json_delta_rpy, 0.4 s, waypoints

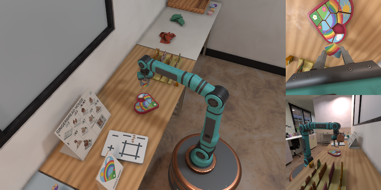R 585 -297 147, 0 -1 -100, 93 36 0, 45. Base. Camera 454 975 1453, 7 -66 -75, -99 -12 1

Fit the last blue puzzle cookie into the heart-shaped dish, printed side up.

{"arm": {"position": {"x": 16.4, "y": 56.9, "z": -88.7}, "rotation": {"roll": 0.6, "pitch": -0.3, "yaw": 20.0}, "grip": 0.40}}
